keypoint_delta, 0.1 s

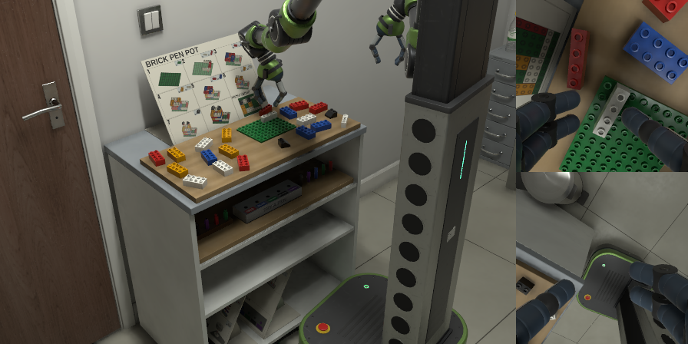R 419 726 1936, 0 100 0, 98 0 -20, 46, tips 0 -32 145, 12 31 147, -12 31 147. L 9 843 1884, -6 100 7, 87 9 -48, 35, tips 0 25 145, 12 -27 146, -12 -26 146. Base. Camera 930, -2 51 86, 100 3 0

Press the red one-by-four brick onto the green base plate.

R500500500496500501505500499t500500500i500501500m500501500 L498497501481501490526500523t500501501i500500500m500500500 B500500500
